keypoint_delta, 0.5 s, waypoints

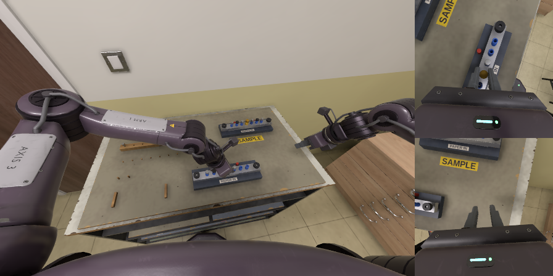R 407 477 365, -18 91 38, 91 0 42, 27. L 88 530 282, 45 87 21, 42 0 -91, 18. Base. Head -2 50. Camera 623, 0 77 64, 100 0 0

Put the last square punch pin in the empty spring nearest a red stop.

R500500500500500500500500500 L496489502506501488494501513 B500500500
